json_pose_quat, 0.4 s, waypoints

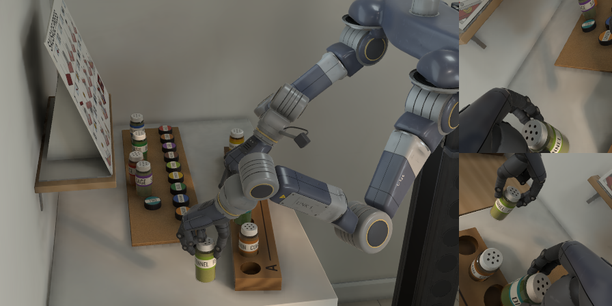R 477 139 998, 1 -4 -100, 95 30 0, 34, tips 15 21 124, 24 70 125, 6 71 125, -10 42 56, -22 42 51. L 590 303 980, 0 0 -100, -83 55 0, 34, tips 15 -21 124, 25 -70 125, 5 -69 125, -10 -43 56, -22 -42 51. Base. Camera 759 1364 1772, -17 -87 -47, -98 18 3
{"right": {"position": [0.477, 0.139, 0.998], "rotation": [0.017, 0.590, 0.807, -0.014], "gripper": 0.034, "thumb": [0.015, 0.021, 0.124], "index": [0.024, 0.070, 0.125], "middle": [0.006, 0.071, 0.125], "ring": [-0.010, 0.042, 0.056], "little": [-0.022, 0.042, 0.051]}, "left": {"position": [0.590, 0.303, 0.980], "rotation": [0.001, 0.472, -0.882, -0.002], "gripper": 0.034, "thumb": [0.015, -0.021, 0.124], "index": [0.025, -0.070, 0.125], "middle": [0.005, -0.069, 0.125], "ring": [-0.010, -0.043, 0.056], "little": [-0.022, -0.042, 0.051]}, "base": [0.000, 0.000, 0.000]}

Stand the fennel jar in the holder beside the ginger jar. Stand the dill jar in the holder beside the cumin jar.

{"right": {"position": [0.472, 0.153, 0.994], "rotation": [0.016, 0.588, 0.808, -0.009], "gripper": 0.019, "thumb": [0.020, 0.060, 0.109], "index": [0.021, 0.051, 0.120], "middle": [0.005, 0.051, 0.117], "ring": [-0.011, 0.043, 0.056]}, "left": {"position": [0.590, 0.305, 0.980], "gripper": 0.019, "thumb": [0.019, -0.061, 0.109], "index": [0.021, -0.049, 0.118], "middle": [0.005, -0.050, 0.117], "little": [-0.021, -0.041, 0.051]}}
